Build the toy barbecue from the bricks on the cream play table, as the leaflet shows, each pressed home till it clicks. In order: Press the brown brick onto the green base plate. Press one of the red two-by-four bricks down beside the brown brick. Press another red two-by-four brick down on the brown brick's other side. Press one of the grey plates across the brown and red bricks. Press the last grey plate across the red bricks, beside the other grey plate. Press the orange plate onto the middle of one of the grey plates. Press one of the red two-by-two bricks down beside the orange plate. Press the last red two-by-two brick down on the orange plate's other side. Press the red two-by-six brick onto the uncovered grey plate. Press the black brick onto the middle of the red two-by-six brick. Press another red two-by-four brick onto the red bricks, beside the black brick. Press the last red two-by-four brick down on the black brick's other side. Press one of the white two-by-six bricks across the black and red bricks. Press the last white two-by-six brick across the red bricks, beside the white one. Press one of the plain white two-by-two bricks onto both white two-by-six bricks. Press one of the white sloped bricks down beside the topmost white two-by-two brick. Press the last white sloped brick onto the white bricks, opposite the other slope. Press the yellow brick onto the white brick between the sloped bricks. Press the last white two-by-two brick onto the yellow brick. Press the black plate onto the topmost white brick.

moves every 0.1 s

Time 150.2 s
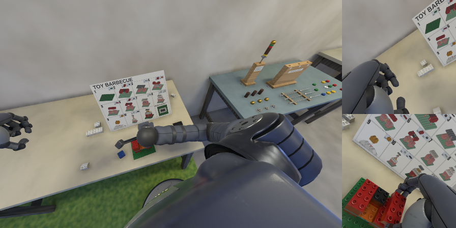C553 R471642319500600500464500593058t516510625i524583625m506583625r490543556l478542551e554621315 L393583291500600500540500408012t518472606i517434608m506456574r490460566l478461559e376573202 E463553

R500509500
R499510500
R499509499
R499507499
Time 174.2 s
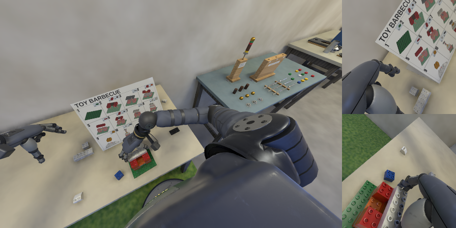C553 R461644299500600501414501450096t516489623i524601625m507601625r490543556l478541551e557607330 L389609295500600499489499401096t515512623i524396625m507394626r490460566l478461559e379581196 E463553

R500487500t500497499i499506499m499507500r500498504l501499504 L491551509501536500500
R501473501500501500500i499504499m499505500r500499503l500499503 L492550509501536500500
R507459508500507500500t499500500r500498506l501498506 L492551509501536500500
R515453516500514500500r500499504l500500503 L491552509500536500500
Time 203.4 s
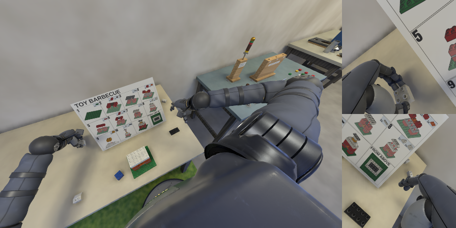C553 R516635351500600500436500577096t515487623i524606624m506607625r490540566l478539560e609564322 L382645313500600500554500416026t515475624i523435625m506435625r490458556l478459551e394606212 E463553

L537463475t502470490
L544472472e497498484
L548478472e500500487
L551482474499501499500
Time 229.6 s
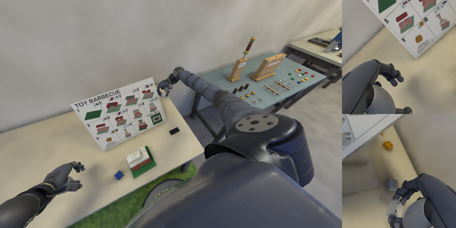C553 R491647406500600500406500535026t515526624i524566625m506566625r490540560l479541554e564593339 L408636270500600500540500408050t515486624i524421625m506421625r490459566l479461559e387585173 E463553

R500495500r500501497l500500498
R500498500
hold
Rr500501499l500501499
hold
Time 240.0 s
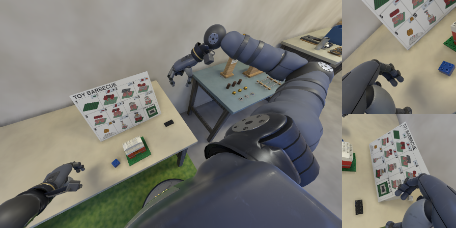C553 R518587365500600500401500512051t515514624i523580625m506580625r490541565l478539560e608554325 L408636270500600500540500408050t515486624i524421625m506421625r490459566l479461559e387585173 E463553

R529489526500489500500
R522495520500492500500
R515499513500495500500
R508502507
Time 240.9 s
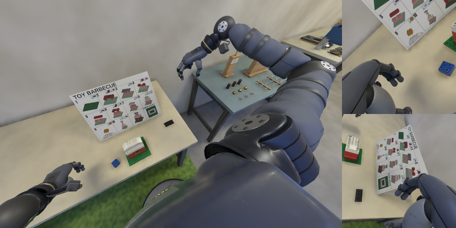C553 R527586373500600500400500501051t515514624i523580625m506580625r490541565l478539560e609553324 L408636270500600500540500408050t515486624i524421625m506421625r490459566l479461559e387585173 E463553

B511500508
B523500518
B535501528
R495503503 B545502536
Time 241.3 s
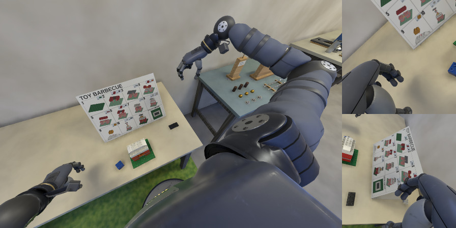C553 R527585373500600500400500501051t515514624i523580625m506580625r490541565l478539560e608553325 L408636271499600500540500408050t515486624i524421625m506421625r490459566l479461559e386585174 E463553

L497502501 B553502541
B559502543
B562503547
B563503549
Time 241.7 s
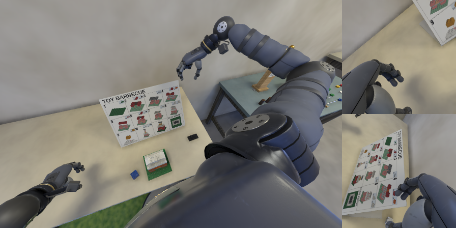C553 R527586373500600500400500501051t515514624i523580625m506580625r490541565l478539560e608554325 L408636270500600500540500408050t515486624i524421625m506421625r490459566l479461559e386585173 E463553

B562503546
R499499500 B558502542
B552502538
B543502532
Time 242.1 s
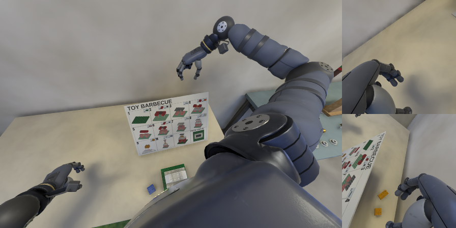C553 R527586373500600499400500501051t515514624i523580625m506580625r490541565l478539560e609554324 L408636270500600499540499408050t515486624i524421625m506421625r490459566l479461559e387584172 E463553

B533501525
R502498497 B521501514
R504498497 L502498499 B509500506
R504499497
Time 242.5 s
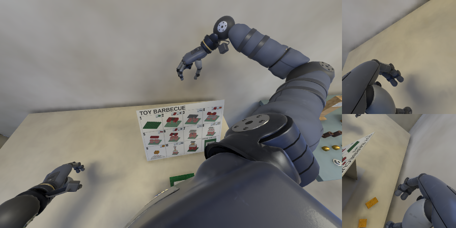C553 R527586373500600499400500501051t515514624i523580625m506580625r490541565l478539560e609553324 L409636270500600499540499408050t515486624i524421625m506421625r490459566l479461559e387584172 E463553

hold
hold
hold
R498511503500495500500
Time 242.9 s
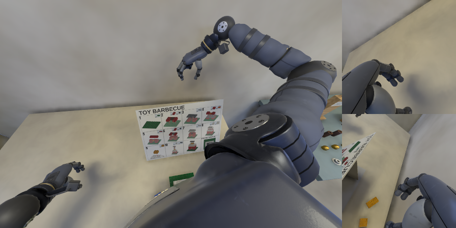C553 R527586373500600500400500501051t515514624i523580625m506580625r490541565l478539560e609553324 L408636270500600500540500408050t515486624i524421625m506421625r490459566l479461559e387585173 E463553

R499524504500490500500
R498541506500485500500
R497553508500481500500
R496559507500481500500
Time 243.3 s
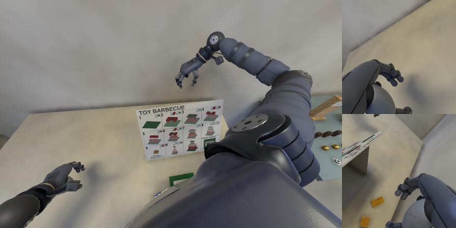C553 R526602375500600499402500479051t515514624i523580625m506580625r490541565l478539560e603565329 L408636270500600500540500408050t515486624i524421625m506421625r490459566l479461559e386585173 E463553

R496558506501483500500
R498551503501487499500
R498542501500491500500
R499531500500494500500
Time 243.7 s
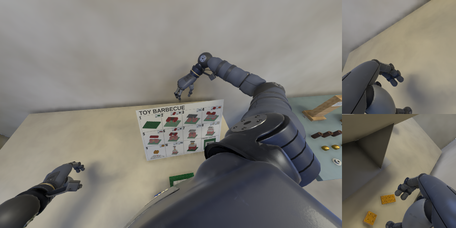C553 R525625377500600499409500459051t515514624i523580625m506580625r490541565l478539560e596578331 L408636270500600500540500408050t515486624i524421625m506421625r490459566l479461559e387585173 E463553

R499521501501497500500
R499512501501498500500
R500506500
hold
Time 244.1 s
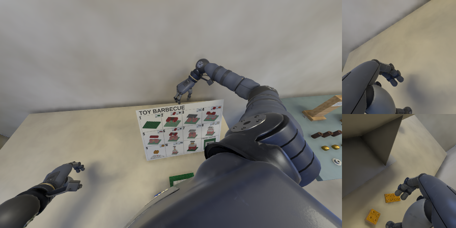C553 R525632377500600500410500456051t515514624i523580625m506580625r490541565l478539560e594581331 L408636270500600500540500408050t515486624i524421625m506421625r490459566l479461559e387585173 E463553

hold
hold
hold
Re501496501
Re502490503
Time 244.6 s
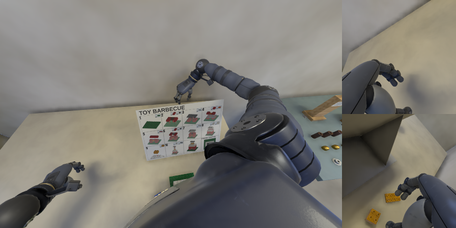C553 R525632377500600500410500456051t515514624i523580625m506580625r490541565l478539560e594580331 L408636270500600500540500408050t515486624i524421625m506421625r490459566l479461559e387585173 E463553

Re503483505
R500500500e504480505
Re502481506
Re501484505
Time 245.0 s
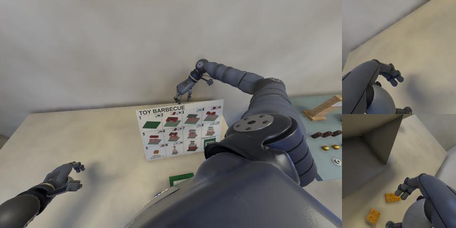C553 R525632377500600500410500456051t515514624i523580625m506580625r490541565l478539560e596572333 L408636270500600500540500408050t515486624i524421625m506421625r490459566l479461559e387585173 E463553

Re501487503
R500500500500500500500e500486504
Re500485504
Re500487503
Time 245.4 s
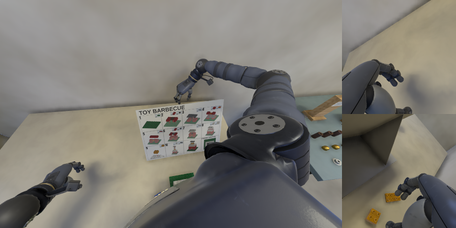C553 R525632377500600500410500456051t515514624i523580625m506580625r490541565l478539560e596566335 L408636270500600500540500408050t515486624i524421625m506421625r490459566l479461559e387585173 E463553

Re499489503
Re498491503
Re499490502
Re498490503
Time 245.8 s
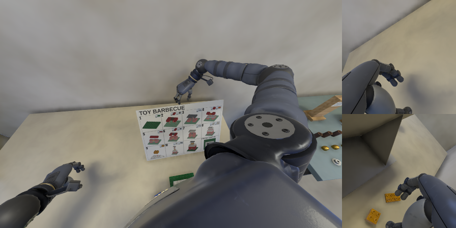C553 R525632377500600500410500456051t515514624i523580625m506580625r490541565l478539560e595562336 L408636270500600500540500408050t515486624i524421625m506421625r490459566l479461559e387585173 E463553

Re498490503
Re498489503
Re498488503
Re497488504
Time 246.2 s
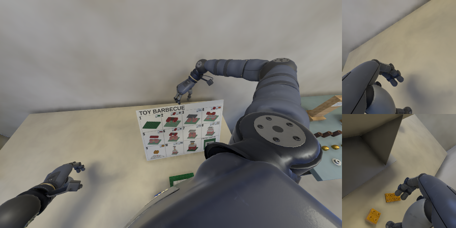C553 R525632377500600500410500456051t515514624i523580625m506580625r490541565l478539560e594557337 L408636270500600500540500408050t515486624i524421625m506421625r490459566l479461559e387585173 E463553

Re497490503
Re497490503
Re496488503 Le500498500
Re495487503 Le499500500
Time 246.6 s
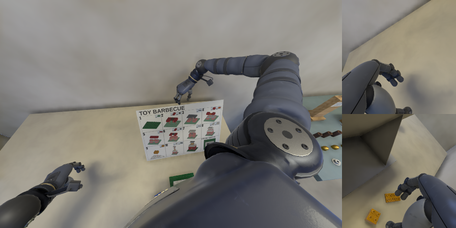C553 R525633377500600500410500456051t515514624i523580625m506580625r490541565l478539560e593552338 L408637270500600500540500408050t515486624i524421625m506421625r490459566l479461559e387585173 E463553

Re495488503 Le499501500
R500499500
hold
hold
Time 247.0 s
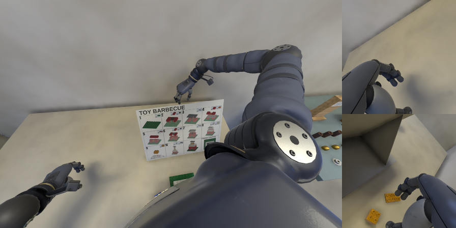C553 R525632377500600500410500456051t515514624i523580625m506580625r490541565l478539560e592549339 L408636270500600500540500408050t515486624i524421625m506421625r490459566l479461559e387584173 E463553

R501512499
R501525499
R500536498e494519504 Le500500500
R500540498e493524503
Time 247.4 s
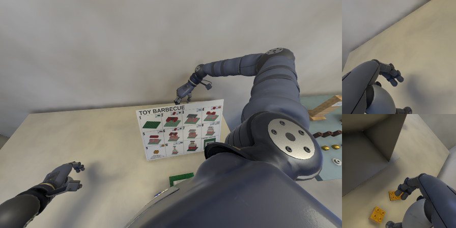C553 R525641377500600500410500456051t515514624i523580625m506580625r490541565l478539560e590553341 L408636270500600500540500408050t515486624i524421625m506421625r490459566l479461559e387584173 E463553

R502534498e494518502
R501523499501501500500
R501513499
R500506499
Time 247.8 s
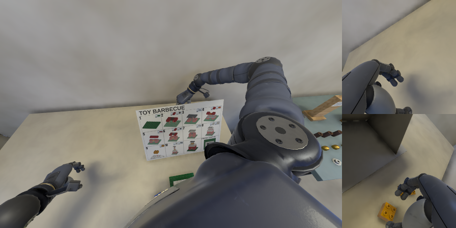C553 R525653376500600500410500457051t515514624i523580625m506580625r490541565l478539560e587559342 L408636270500600500540500408050t515486624i524421625m506421625r490459566l479461559e387584173 E463553

hold
R500501500
hold
hold
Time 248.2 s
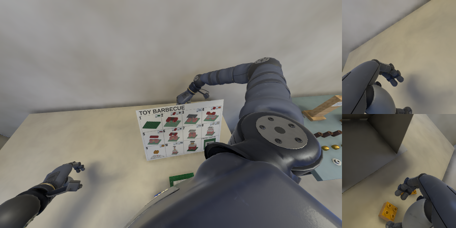C553 R525654376500600500410500457051t515514624i523580625m506580625r490541565l478539560e587559342 L408636270500600500540500408050t515486624i524421625m506421625r490459566l479461559e386584173 E463553

R499506501t500504500i500496500m500496500
R498512501t500505500i500495500e496512501
R499515500499499500500m500496500e495514501
R501514500t500504500i500496500m500496500e494509502
